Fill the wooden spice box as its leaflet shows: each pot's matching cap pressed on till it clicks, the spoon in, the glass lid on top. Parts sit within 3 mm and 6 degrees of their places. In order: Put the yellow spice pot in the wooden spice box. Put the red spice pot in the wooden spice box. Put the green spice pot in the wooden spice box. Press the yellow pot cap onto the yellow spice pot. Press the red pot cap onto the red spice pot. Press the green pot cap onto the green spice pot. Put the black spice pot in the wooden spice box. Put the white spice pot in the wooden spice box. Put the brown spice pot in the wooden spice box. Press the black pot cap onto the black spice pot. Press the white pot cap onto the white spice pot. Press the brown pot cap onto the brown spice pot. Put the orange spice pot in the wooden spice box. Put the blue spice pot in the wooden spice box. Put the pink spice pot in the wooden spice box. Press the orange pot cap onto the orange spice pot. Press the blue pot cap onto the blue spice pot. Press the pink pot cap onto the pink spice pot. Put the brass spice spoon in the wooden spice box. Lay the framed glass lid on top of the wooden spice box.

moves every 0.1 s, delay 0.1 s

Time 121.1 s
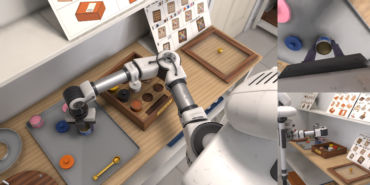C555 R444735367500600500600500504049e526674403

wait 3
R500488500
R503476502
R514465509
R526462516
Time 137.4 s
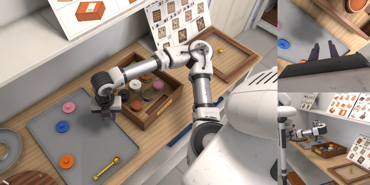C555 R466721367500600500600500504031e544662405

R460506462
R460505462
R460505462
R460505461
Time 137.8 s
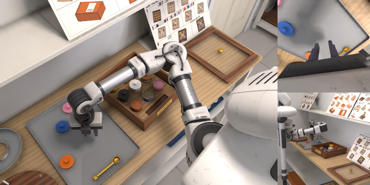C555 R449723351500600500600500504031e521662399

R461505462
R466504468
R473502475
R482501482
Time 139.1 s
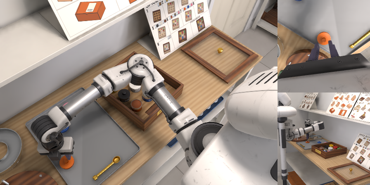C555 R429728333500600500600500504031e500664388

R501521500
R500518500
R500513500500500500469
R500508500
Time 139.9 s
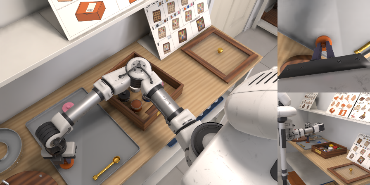C555 R429736333500600500600500504015e499668389

hold
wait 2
R504491504
R510480509
R521474519
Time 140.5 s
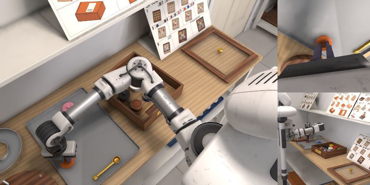C555 R431732334500600500600500504015e501666390

R531474528
R537477534
R539480535
R540484536
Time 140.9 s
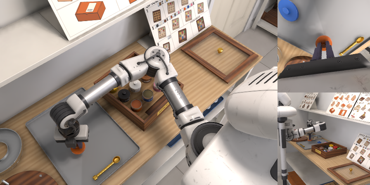C555 R445723347499600500600501504015e519661398

R541487537
R541489537
R541490537
R541491537
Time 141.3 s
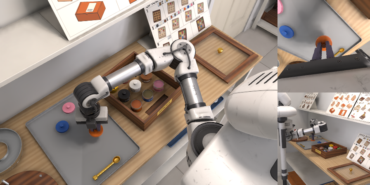C555 R462717362500600500600500504015e542660404

R541492537
R542494538
R542496538500500500500
R541497537
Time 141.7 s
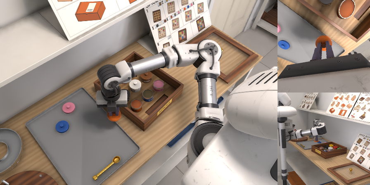C555 R480715378499600500600501504015e566662404

R540499536
R535501532
R528502526
R519503518
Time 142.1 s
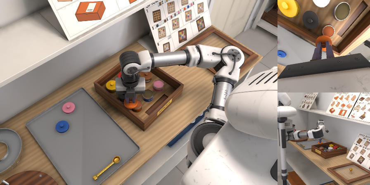C555 R494715391500600500600500504015e584666400

R512503511
R506502505
R502500502
hold
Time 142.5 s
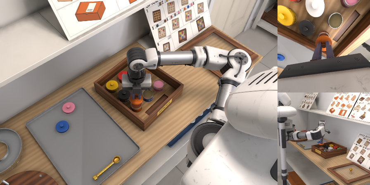C555 R498716394500600500600500504015e587667399

hold
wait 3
R500511500
R500522500
R500524501
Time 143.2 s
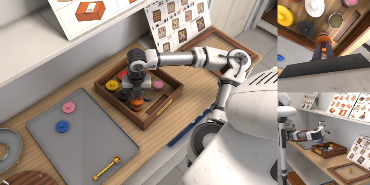C555 R498720394500600500600500504015e587669399

R500519500
R500514500
R500510500
R500509500
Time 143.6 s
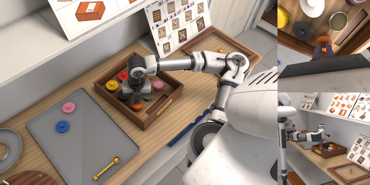C555 R498726394500600500600500504015e587672400

R500509500
R500510500
R500511500
R500512500
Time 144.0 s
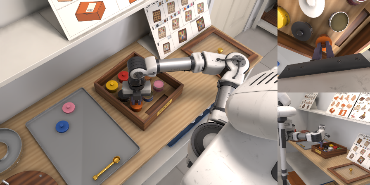C555 R498727394500600500600500504015e587673400

R500510500
R500505500
R500500500
R500496500
R500493500
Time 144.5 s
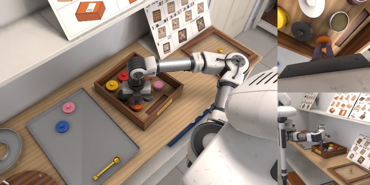C555 R498727394500600500600500504015e587672400

hold
hold
hold
hold
hold
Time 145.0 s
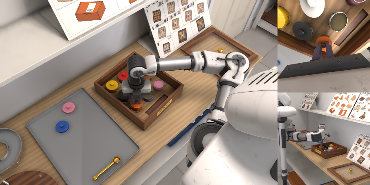C555 R498725394500600500600500504015e587672400

R500503500
R500506500500500500513
R500505500
hold
hold
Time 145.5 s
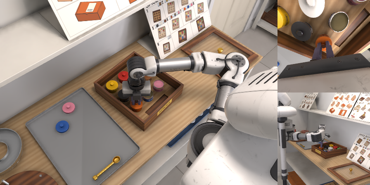C555 R498727394500600500600500504020e587672400

hold
hold
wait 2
R500489500
R498479499500500500504
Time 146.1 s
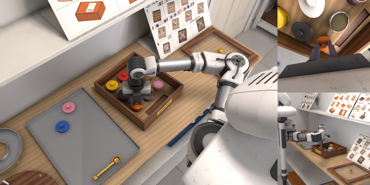C555 R498726394500600500600500504028e587672400

R485476495
R470480491
R457489488
R452498486
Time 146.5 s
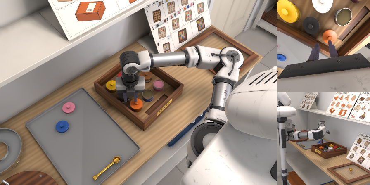C555 R487717391500600500600500504032e576666403

R450504485
R450505485
R450506485
R450506485
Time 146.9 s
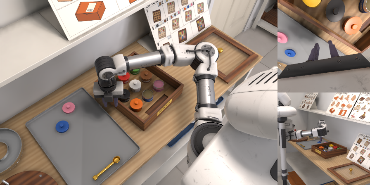C555 R466719385500600500600500504032e553665406

R450506486
R450507486
R450507485
R450507485
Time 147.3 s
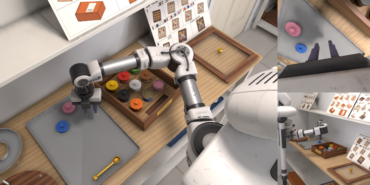C555 R445722379500600500600500504032e531666403

R450507486
R451507486
R458505488
R466504490
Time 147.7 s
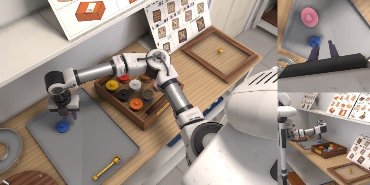C555 R425725373501600500600499504032e512668397

R477502494
R485501496
R493500499
R497500499
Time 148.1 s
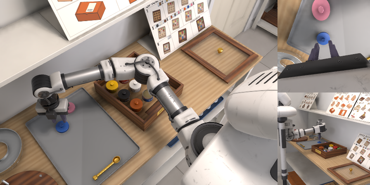C555 R418725371500600500600500504032e505669393

hold
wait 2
R500506501
R500513501
R500520501
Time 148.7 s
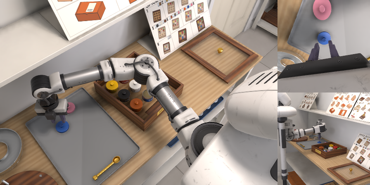C555 R418727372500600500600500504032e505670393

R500522500
R500519500
R500513500500500500469
R500508500
